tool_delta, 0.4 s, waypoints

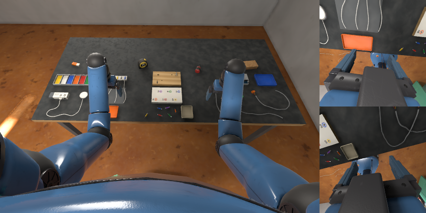R 307 693 452, 0 100 0, 99 0 -11, 94. L -264 692 486, 0 100 0, 99 0 -11, 94. Camera 875, 0 87 50, 100 0 0

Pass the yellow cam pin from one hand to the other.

R500500588 L500500588
